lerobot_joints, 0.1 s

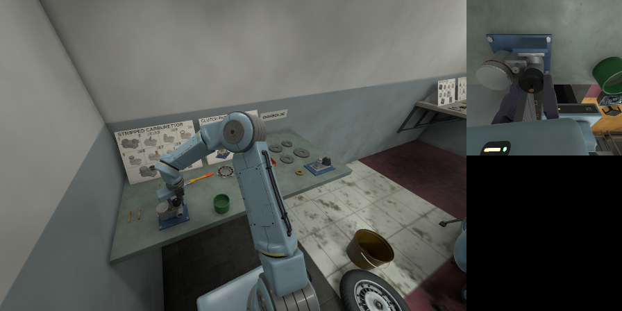R joints 7 39 45 105 -52 59 -153, 515 200 902, 1 0 -100, 22 -97 1, 37. Torso joints 465. Camera 20 151 1468, 74 -31 -60, -38 -92 0
{"j1.pos": 7.3, "j2.pos": 39.2, "j3.pos": 45.3, "j4.pos": 105.1, "j5.pos": -52.3, "j6.pos": 59.2, "j7.pos": -153.1, "grip.pos": 51, "t1.pos": 465.5}

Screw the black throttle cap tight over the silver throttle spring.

{"j1.pos": 7.1, "j2.pos": 39.2, "j3.pos": 45.3, "j4.pos": 105.1, "j5.pos": -52.2, "j6.pos": 59.2, "j7.pos": -153.0, "grip.pos": 37, "t1.pos": 465.5}
